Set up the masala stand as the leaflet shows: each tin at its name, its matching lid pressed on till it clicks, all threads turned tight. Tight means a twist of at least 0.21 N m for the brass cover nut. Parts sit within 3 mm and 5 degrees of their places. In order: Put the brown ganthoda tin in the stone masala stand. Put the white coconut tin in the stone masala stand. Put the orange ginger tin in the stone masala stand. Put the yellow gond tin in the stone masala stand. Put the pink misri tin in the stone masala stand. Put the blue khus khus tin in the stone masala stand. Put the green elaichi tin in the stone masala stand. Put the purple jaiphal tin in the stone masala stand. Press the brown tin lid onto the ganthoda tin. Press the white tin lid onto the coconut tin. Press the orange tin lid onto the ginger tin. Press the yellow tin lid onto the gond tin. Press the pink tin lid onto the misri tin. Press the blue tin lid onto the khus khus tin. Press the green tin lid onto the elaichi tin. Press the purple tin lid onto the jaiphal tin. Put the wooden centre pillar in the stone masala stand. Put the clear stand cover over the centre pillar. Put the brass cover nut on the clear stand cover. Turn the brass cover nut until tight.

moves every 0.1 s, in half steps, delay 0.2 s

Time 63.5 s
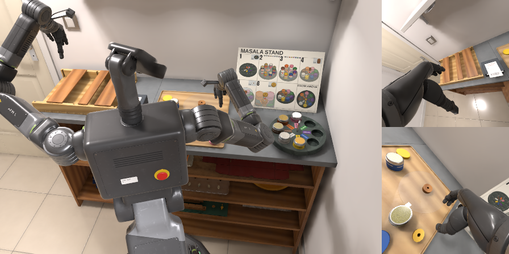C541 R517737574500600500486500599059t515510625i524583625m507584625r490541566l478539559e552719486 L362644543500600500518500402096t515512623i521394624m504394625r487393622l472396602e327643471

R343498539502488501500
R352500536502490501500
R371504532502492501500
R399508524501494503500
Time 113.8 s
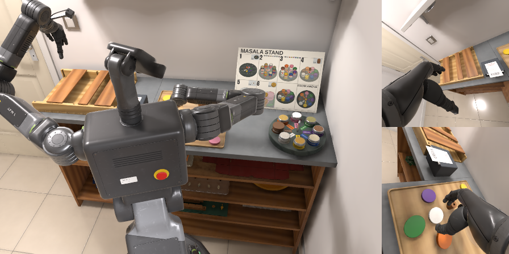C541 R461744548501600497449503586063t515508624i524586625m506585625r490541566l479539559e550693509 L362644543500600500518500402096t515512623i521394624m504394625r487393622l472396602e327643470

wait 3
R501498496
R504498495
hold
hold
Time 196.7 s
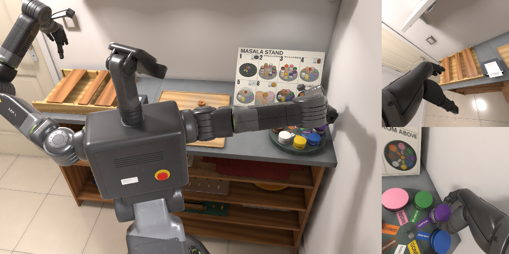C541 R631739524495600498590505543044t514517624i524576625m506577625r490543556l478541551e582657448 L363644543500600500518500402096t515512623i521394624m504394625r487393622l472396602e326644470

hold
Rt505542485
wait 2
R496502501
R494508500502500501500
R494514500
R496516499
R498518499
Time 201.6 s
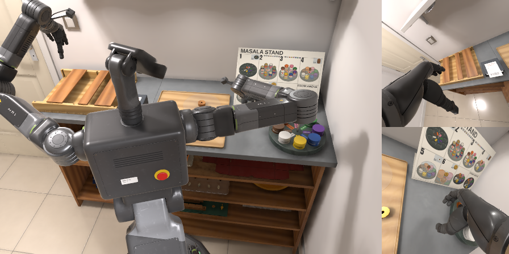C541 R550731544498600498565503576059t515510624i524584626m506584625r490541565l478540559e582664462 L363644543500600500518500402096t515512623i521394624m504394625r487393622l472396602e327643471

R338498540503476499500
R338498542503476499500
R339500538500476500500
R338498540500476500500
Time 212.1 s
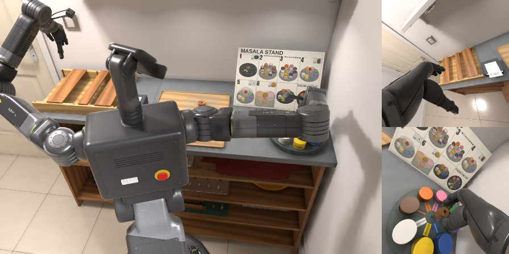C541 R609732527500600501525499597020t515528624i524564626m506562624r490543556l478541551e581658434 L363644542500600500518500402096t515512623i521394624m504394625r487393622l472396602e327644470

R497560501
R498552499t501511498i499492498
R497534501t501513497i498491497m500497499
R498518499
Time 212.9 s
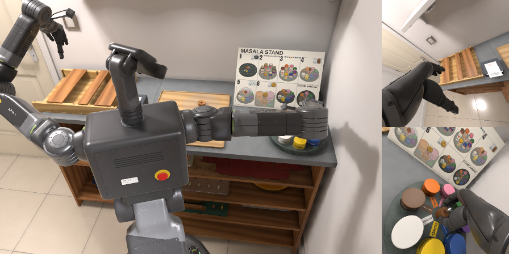C541 R609745527499600501525499597019t515529624i523564625m506562625r490543556l478541551e582660438 L363644542500600500518500402096t515512623i521394624m504394625r487393622l472396602e327644470

Rt502508498
Rt501504499i500497499
R497500501t499500500i499500500m500499500
Rt500499500i500501500m500501500
Rt500499500i500502500m500502500
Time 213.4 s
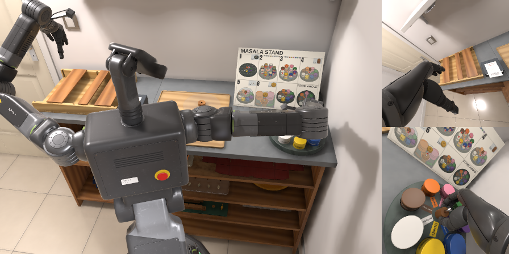C541 R609745527500600501525499597020t515528624i524564625m506562625r490543556l478541551e582660438 L363644543500600500518500402096t515512623i521394624m504394625r487393622l472396602e327644470

R498494499t500498500i500502500m500503500
R498486499t500497500i500503500m500503500
R495472502t500492500i500508500m500509500r500500503l500500502
R490458505t501488500i500512500m500514500r500499504l500499503
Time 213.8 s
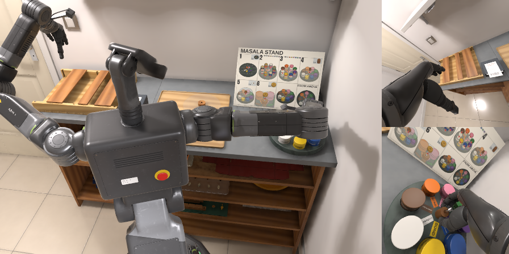C541 R609745527499600501525499597025t514526625i524567626m506565625r490543556l478541551e582660438 L363644543500600500518500402096t515512623i521394624m504394625r487393622l472396602e327644470

R471454516500498500500t501491500r500497505l501498506
R445464532500494500500r500498505
R410480552499490502500r500500504l500500503
R382492572497486501500r500501503l500500502e506504544
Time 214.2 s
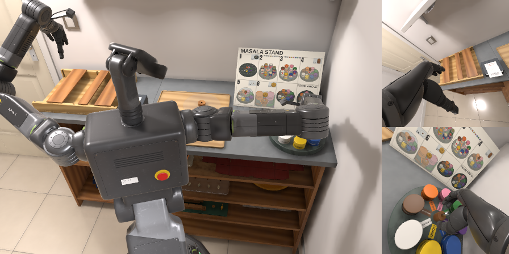C541 R605737530500600501523499597049t515515625i524579626m506579625r490540562l478539557e581657437 L363644542500600500518500402096t515512623i521394624m504394625r487393622l472396602e327644470

R361496584498484499500r500500502e507516560
R353498589498484499500e506528574
R349498588498484499500r500499501l501500501
R352498587498484499500
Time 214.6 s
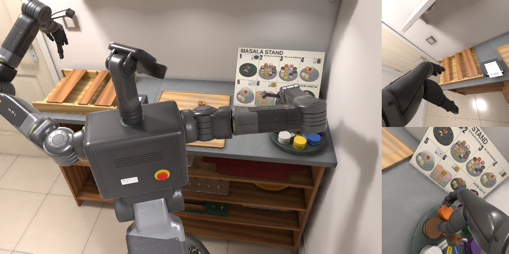C541 R584736542499600500515500599050t515514625i524579626m506579625r490541565l478539558e582658444 L363644543500600500518500402096t515512623i521394624m504394625r487393622l472396602e326643470

R354498587500482500500r500500501
R352498587500482500500
R352498587500482500500
R352496587498484499500
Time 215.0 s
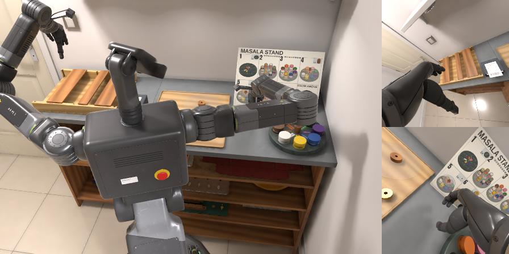C541 R553737561499600499502501600050t515514625i524579626m506579625r490540566l479539559e581667467 L363644543500600500518500402096t515512623i521394624m504394625r487393622l472396602e326643470

R354498587498484499500
R354502585500484500500
R360514581500484500500e428534613
R371532574500486500500e419532606
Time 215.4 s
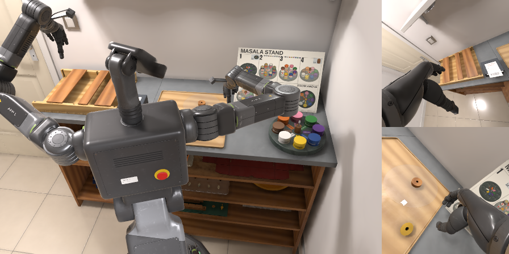C541 R525737578500600498492502600050t515514625i524579626m506579625r490540566l479539559e571676490 L362644543500600500518500402096t515512623i521394624m504394625r487393622l472396602e327643470

R393542560501488498500
R417544544501490498500
R446536528
R472524514502496501500
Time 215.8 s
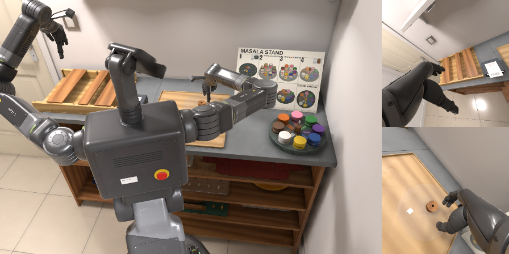C541 R503744590501600497483503599050t515514625i524579626m506579625r490540566l479539559e557682507 L362644543500600500518500402096t515512623i521394624m504394625r487393622l472396602e327644471

R490510505
R498502499
hold
hold
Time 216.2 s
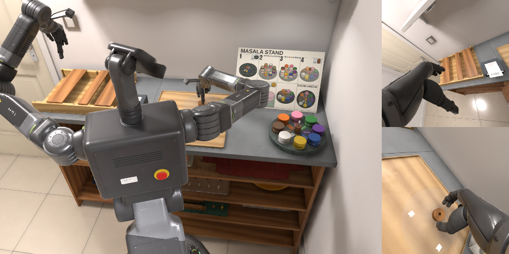C541 R499747592501600497481503598050t515514625i524579626m506579625r490540566l479539559e553684509 L362644543500600500518500402096t515512623i521394624m504394625r487393622l472396602e327644470

hold
hold
hold
R503496497
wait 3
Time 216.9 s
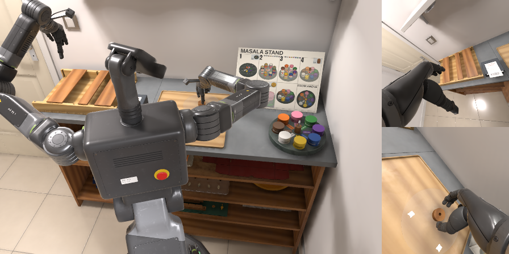C541 R499748592500600498481502598050t515514625i524579626m506579625r490540566l479539559e553684509 L362644543500600500518500402096t515512623i521394624m504394625r487393622l472396602e327644470

R501502498
R501510498
R501524498
R501534498
R501532496
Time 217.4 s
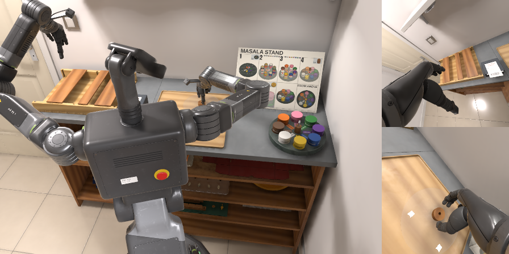C541 R500749592500600498481502598050t515514625i524579626m506579625r490540566l479539559e553685509 L362644543500600500518500402096t515512623i521394624m504394625r487393622l472396602e327644470

R499520497
hold
R499502497
hold
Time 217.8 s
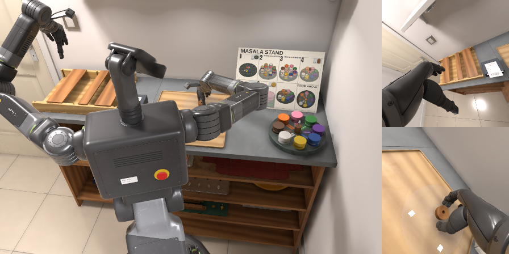C541 R500754592500600498481502598050t515514625i524579626m506579625r490540566l479539559e553687509 L362644543500600500518500402096t515512623i521394624m504394625r487393622l472396602e327644471

hold
Rt500505500i500495500m500495500
Rm500490500
Rt500505500i500495500m500495500
Rt500504500i500494500m500495500
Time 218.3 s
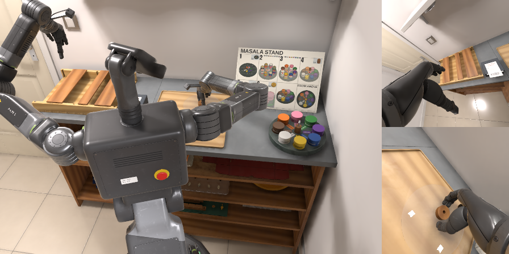C541 R500754592500600498481502598046t515516625i524577626m506576625r490540566l479539559e552687509 L362644543500600500518500402096t515512623i521394624m504394625r487393622l472396602e327644471

Rt500504500i500494500
Rt500504500
Rt500503499i500499499
Rt500510498i499495499m500495499r500500498l500500498
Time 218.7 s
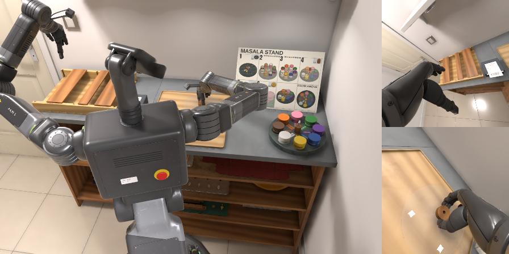C541 R500754592500600498481502598036t516521625i524572626m506571625r490540566l479539559e552687509 L362644543500600500518500402096t515512623i521394624m504394625r487393622l472396602e327644471

Rt501517496i499491498m500492497r500500497
Rt501518496i499491498m500491497r500500497l500500497
R503496497t501518496i499490498m500490497r500500497
R509490492t501516496r500500497l501501498
R530472481500504500500t501514497i499491499m500492498r500500497l501501498
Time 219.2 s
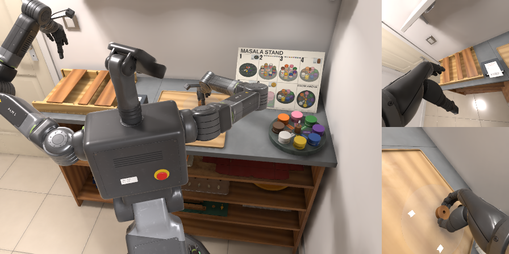C541 R500754592500600498481502598031t516524624i523570625m506570625r490540563l479540557e553687509 L362644543500600500518500402096t515512623i521394624m504394625r487393622l472396602e327644471

R557446464500506500500t501513497i499493499m499493498r500500497l500501498
R591416445500510500500t501511498i499494499m499494499l500500498
R618394428500510500500t500508499i500495499m500496499r500501497l500500498
R636388418500512500500t500506499i500496499l500501498
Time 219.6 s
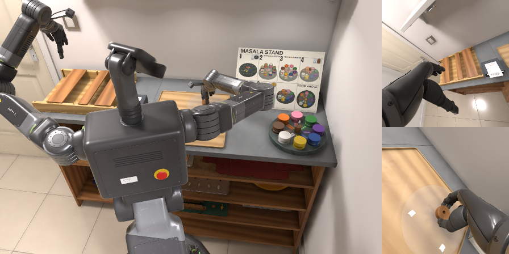C541 R507749588501600498484502599031t515523624i524570626m506569625r490540559l479541554e557684506 L362644543500600500518500402096t515512623i521394624m504394625r487393622l472396602e327644470

R644398412500512500500t500505499i500497499m500498499
R642424411497514501500t501504499i499498499r499501501l500500501
R644448412497514501500t501503499i500499499m500499499r500501502l500499502
R642474411498512499500t501504499m500498499r500500503l501499503
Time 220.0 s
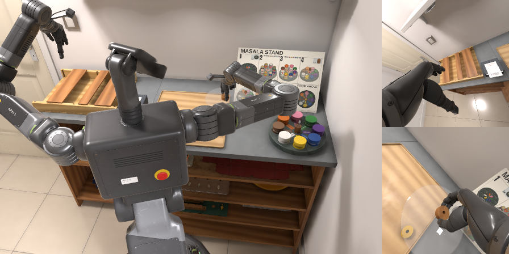C541 R533730573501600498492502600033t515522625i524570625m506570625r490541557l478542552e574674486 L363644543500600500518500402096t515512623i521394624m504394625r487393622l472396602e327644470

R647486411500512500500t500508499i500496500m500497499l501499501
R642494411500512500500t501513497i499494499m500494498r500500499l500500499e515466389
R644494412500514500500t501516496i499491498m500492497e506472396
R639496415500514500500t501514497i499492498m500493498r500501498l500501498e500480407
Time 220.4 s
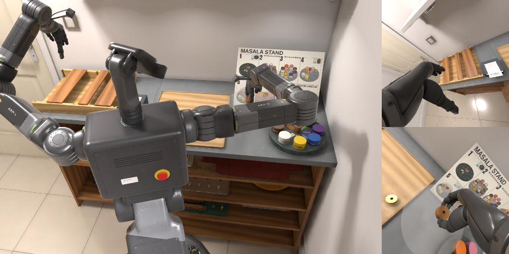C541 R560726556500600498500502600032t515523624i524571625m506570625r490541560l479540554e582665462 L363644543500600500518500402096t515512623i521394624m504394625r487393622l472396602e327644471

R642498413498514499500t501512498r500501498e495484416
R634496419500512500500t501511498i499493499m500494499l500501498
R626500423500512500500t501511498i499494499m500495499r499501498
R602504438500510500500t501510498i499495499m500496499
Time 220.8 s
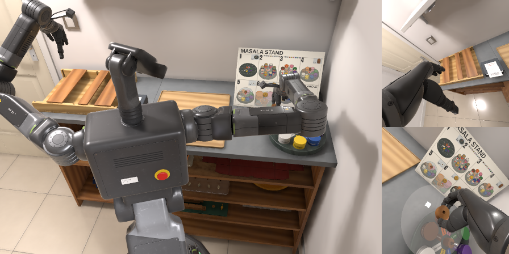C541 R591726538499600497511503599031t515523624i524570625m506569625r490542557l478541552e582660440 L363644543500600500518500402096t515512623i521394624m504394625r487393622l472396602e326644470

R578510453499508497500t501508499i499496499m500497499
R550512471t501506499i499497499r500500501l501500501
R527508484t501505499m500498499r500499502
R511502493500502500500r500499502l501499502
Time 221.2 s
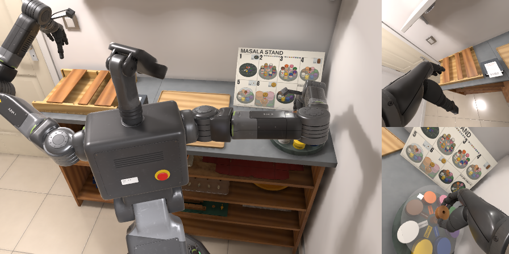C541 R607727528499600497516503599032t515523625i524570625m506569625r490543556l478542551e581660435 L363644542500600500518500402096t515512623i521394624m504394625r487393622l472396602e327644470

Rr500499502
Rt501508498i499496499m500497499
Rt501510498i499495499m500496499r500500499
Rt501511498m500495499r500501498l500501499
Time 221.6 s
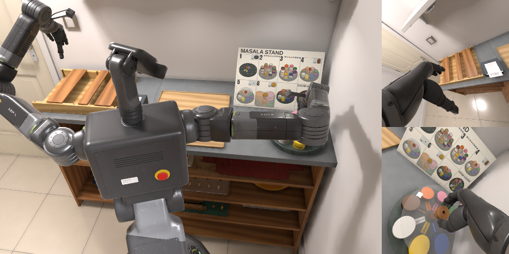C541 R609728527500600497517503599032t516522624i524570625m506569625r490542559l479541553e581660434 L363644543500600500518500402096t515512623i521394624m504394625r487393622l472396602e326644470

Rt501512498i499493499m500494498l500501498
Rr500501498
R495498502t500511498m500495498
Rt500509498i500495499m500496499
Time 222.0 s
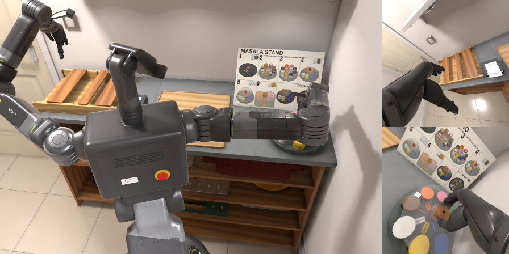C541 R609728527500600497517503599031t516523624i523570625m506569625r490542557l478542552e581660434 L363644543500600500518500402096t515512623i521394624m504394625r487393622l472396602e326644470

R495498502t500508498i500496499m500497499
R497496501t501507499
Rt501506499m500497499r500500501l500500501
Rt501507499
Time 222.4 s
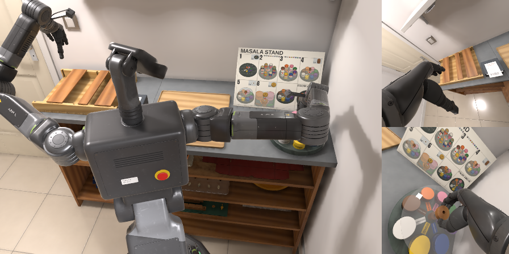C541 R609729527500600497517503599032t515523624i524570625m506569625r490543556l478542551e581660434 L363644543500600500518500402096t515512623i521394624m504394625r487393622l472396602e326644470

Rt501508499
hold
hold
hold
R498500499502500501500t500507499
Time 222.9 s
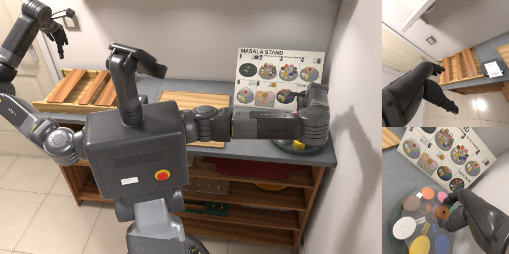C541 R609729527500600497517503599032t516522625i524570625m506569625r490543557l478542552e581660434 L363644543500600500518500402096t515512623i521394624m504394625r487393622l472396602e326644470

R500502500t500506499i499497499r500499501l501499501
R500504500503500499500m500498499
R499506502t501506499r500499501l501499501
R497508501r500500501
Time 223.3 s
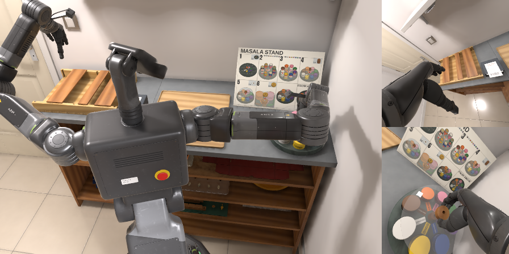C541 R609729527499600498516502599032t515522625i524570625m506569625r490542558l478541553e581661434 L363644543500600500518500402096t515512623i521394624m504394625r487393622l472396602e326644470

R497510501t501508498i499496499m500496499
R497510501t501509498i499495499r500501499l500501499
R497512501r500501498
R498508499t501511498i500494499m500495499
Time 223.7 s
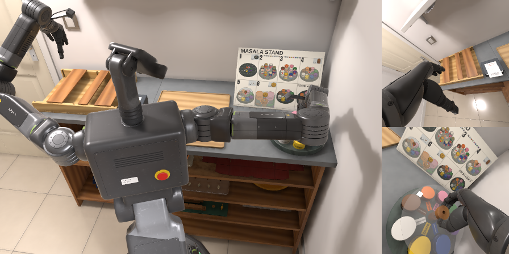C541 R609732528500600499516501599032t516523624i523570625m506569625r490542559l479540553e581661434 L363644543500600500518500402096t515512623i521394624m504394625r487393622l472396602e326644470

Rr500501498l500500499
hold
Ri499494499
Rt500509498i499495499
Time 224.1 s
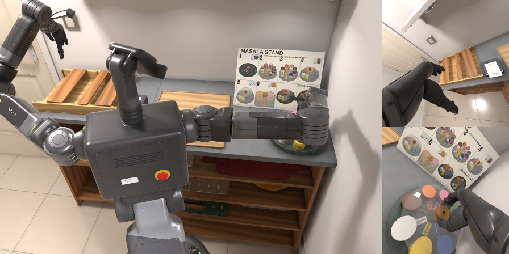C541 R610733527500600499517501599032t516523624i524570625m506569625r490543557l478541552e581661435 L363644543500600500518500402096t515512623i521394624m504394625r487393622l472396602e326644470

R497498501t500508498m500496498
R497504501t500507499m500497499
R497512501i499496500r500499501
R497522501t501509499m500496499
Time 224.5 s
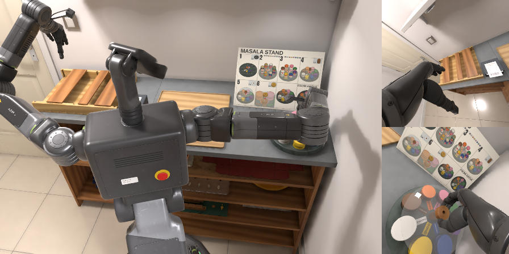C541 R609734527500600499516501599032t515523624i524570625m506569625r490543556l478541551e581661435 L363644543500600500518500402096t515512623i521394624m504394625r487393622l472396602e326644470

R497524501i499495499r499500500
R498516499t501507499i500496499m500497499
R498506499t500506499i500497499r500500501l501500501
R498500499t500504499m500498499r500499502l501500502
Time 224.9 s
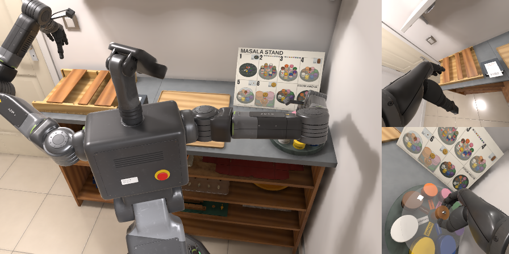C541 R609738528500600499516501599032t515522625i524570626m506569625r490543557l478541551e582662436 L363644543500600500518500402096t515512623i521394624m504394625r487393622l472396602e326644470

Ri499498499m500499499r500499503l501499503
Rt500503500m500499500r500499503
Rt501506499i499497500m500498500l500499502
Ri500497500
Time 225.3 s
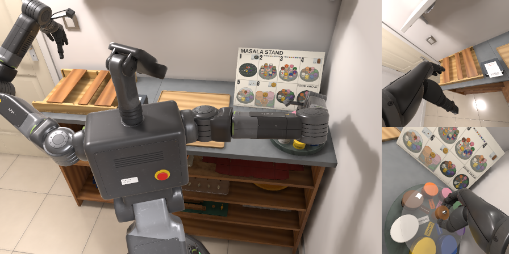C541 R609739528500600499516501599033t515522625i523570625m506569625r490541560l479540554e582662436 L363644543500600500518500402096t515512623i521394624m504394625r487393622l472396602e326644470

R498500499t500502500i500499500m500499500r500500499l500500499
Rt500499500i500500499m500500499
Rt500498500i500501500m500501500
Rt500497500i500502500m500502500
R497492501t500497500i500503500m500503500
R496484501t500495500i500506500m500506500r500500501l500500501
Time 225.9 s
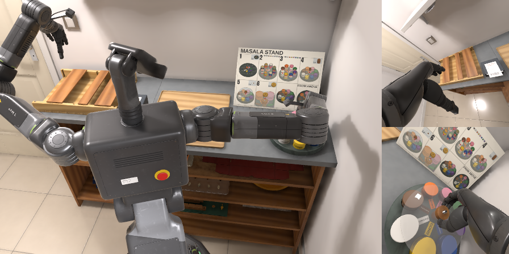C541 R609739527500600499516501599035t515521625i524572625m506570625r490541560l478540554e582662436 L363644542500600500518500402096t515512623i521394624m504394625r487393622l472396602e326644470

R490468503500498500500t500497500i500505500r500500502l501500503
R478458507500496500500m500504500r500500503l501499504
R447462518500488500500r500501503l501499504
R412476527500482500500r500500502l500500502
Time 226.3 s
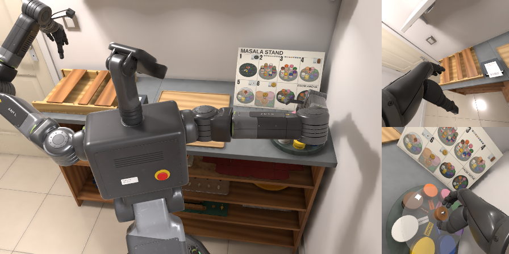C541 R609735528500600499516501599045t515516625i524577625m506576625r490541561l479540556e581662436 L363644543500600500518500402096t515512623i521394624m504394625r487393622l472396602e327644470

R376488540500474500500r500500502l500500502
R354494549500468500500e504502525
R341498551498464499500r500499501
R336498552497464501500r500499501
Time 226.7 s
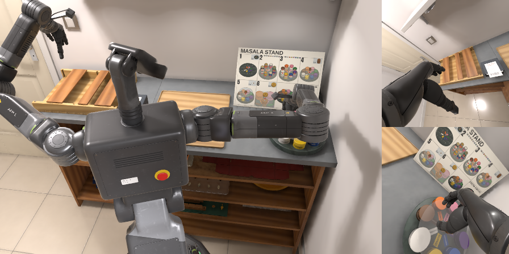C541 R592731533500600499503501600046t515516625i524578625m506577625r490541564l479539559e581659436 L363644542500600500518500402096t515512623i521394624m504394625r487393622l472396602e326644470

R336500552497464501500r500499501
R336502552499464502500
R341516551500466500500
R343532550500466500500
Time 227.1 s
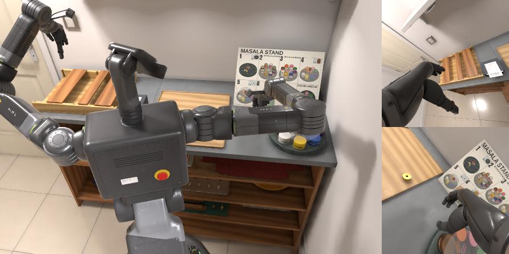C541 R561732543501600498479502598046t515516625i524578625m506577625r490540566l479539560e582661446 L363644543500600500518500402096t515512623i521394624m504394625r487393622l472396602e327643470

R353552547500468500500
R367560541500470500500
R397560530500478500500
R425548521500484500500
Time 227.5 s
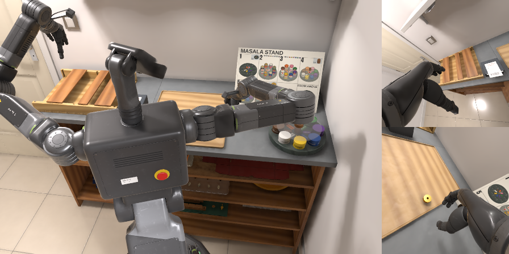C541 R532739552501600498458503591046t515516625i524578625m506577625r490540566l479539560e581667465 L363644543500600500518500402096t515512623i521394624m504394625r487393622l472396602e327643471

R458530511502492501500
R477514505502494501500
R491504501
R496500499
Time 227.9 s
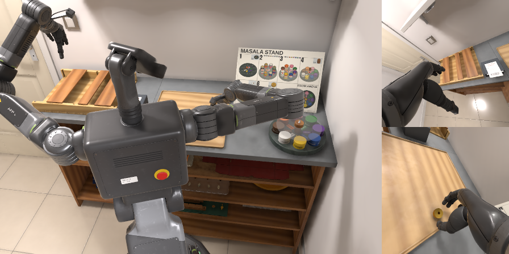C541 R519748556502600498450503586046t515516625i524578625m506577625r490540566l479539560e577673478 L362644543500600500518500402096t515512623i521394624m504394625r487393622l472396602e327643471

hold
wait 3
R501498496
hold
hold
